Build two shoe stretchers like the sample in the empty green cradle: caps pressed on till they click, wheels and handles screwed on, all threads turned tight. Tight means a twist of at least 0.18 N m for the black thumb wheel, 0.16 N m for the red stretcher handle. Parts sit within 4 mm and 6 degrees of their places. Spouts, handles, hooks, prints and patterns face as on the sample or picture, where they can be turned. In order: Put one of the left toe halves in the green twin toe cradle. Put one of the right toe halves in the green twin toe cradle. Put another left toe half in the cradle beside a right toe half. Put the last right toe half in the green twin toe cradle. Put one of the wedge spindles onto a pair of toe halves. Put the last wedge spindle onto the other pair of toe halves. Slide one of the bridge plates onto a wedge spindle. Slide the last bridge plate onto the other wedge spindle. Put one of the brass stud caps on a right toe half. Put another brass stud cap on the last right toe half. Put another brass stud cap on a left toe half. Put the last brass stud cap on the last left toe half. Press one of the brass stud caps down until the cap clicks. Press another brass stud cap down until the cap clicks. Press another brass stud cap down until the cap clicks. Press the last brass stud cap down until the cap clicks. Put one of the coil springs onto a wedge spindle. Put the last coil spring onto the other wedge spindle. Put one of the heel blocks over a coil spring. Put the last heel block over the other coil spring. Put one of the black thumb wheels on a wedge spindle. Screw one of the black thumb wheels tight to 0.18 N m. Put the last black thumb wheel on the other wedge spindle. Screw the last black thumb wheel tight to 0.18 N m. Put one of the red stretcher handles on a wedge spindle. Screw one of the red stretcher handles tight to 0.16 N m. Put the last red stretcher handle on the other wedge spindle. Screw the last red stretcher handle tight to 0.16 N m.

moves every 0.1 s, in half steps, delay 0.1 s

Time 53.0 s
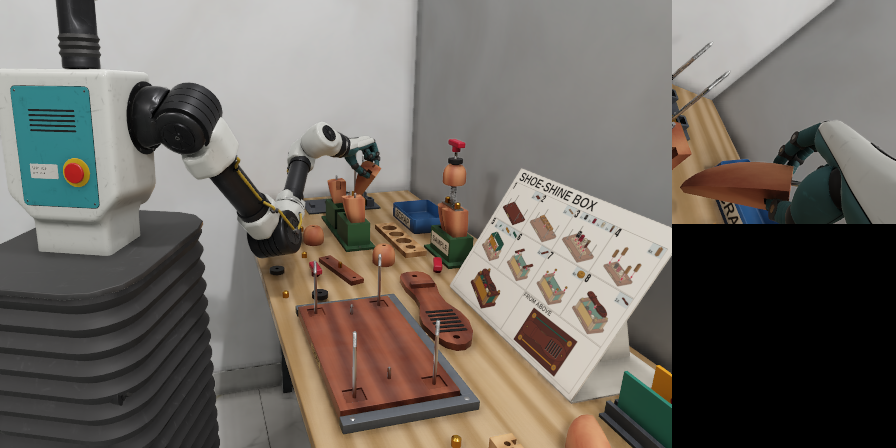C519 R523587625555579527536448578029t515527623i524570625m506572625r490543556l478542551e467603528

R458474459467460458500
R457484461466462460500
R458494463466462460500
R458500466466462463500
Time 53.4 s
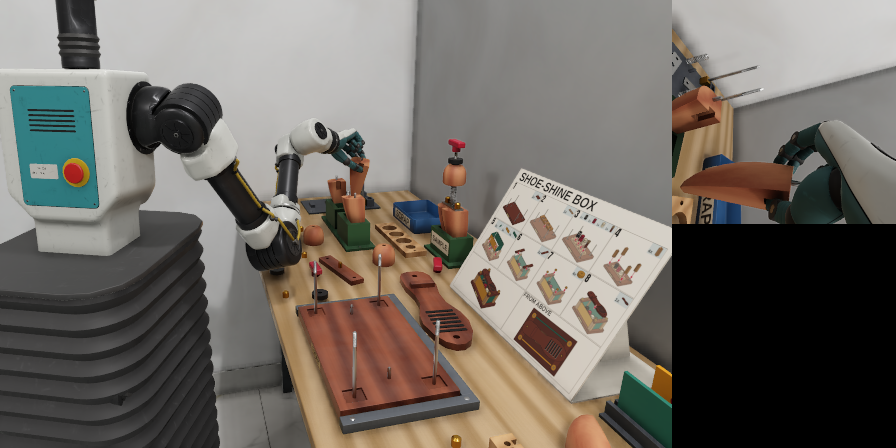C519 R516584617569568526502462593029t515527623i524570625m506572625r490543556l478542551e467606522

R463504470469466468500
R470506476474472474500
R480506484483480483500
R486502492490488490500
